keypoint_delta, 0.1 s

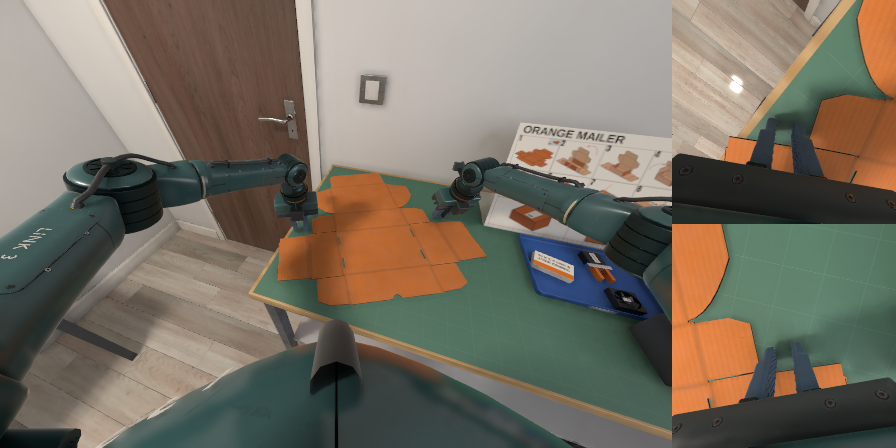R 334 486 531, -5 94 33, 99 0 14, 20. L -107 488 475, -1 100 8, 99 0 13, 20. Base. Head 0 45. Camera 1354, 0 71 71, 100 0 0

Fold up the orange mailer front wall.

R500501500 L500502500 B500500500
